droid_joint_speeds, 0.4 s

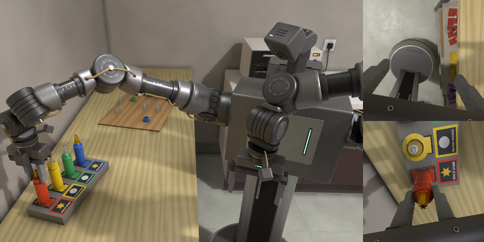R joints -49 132 11 52 -69 49 75, 488 -693 143, 0 1 -100, -17 98 1, 31. L joints 138 -5 -105 105 -56 40 -154, 384 -45 214, 0 0 -100, 0 -100 0, 110. Torso joints 622. Base. Camera 972 -28 742, -81 -31 -49, -36 93 1

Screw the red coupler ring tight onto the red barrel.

[0.01, -0.01, 0.02, 0.02, -0.01, -0.03, 0.05, 0.59, 0.00, 0.00, 0.00, 0.00, 0.00, 0.00, 0.00, 0.00, 0.000, 0.000, 0.000, 0.000]
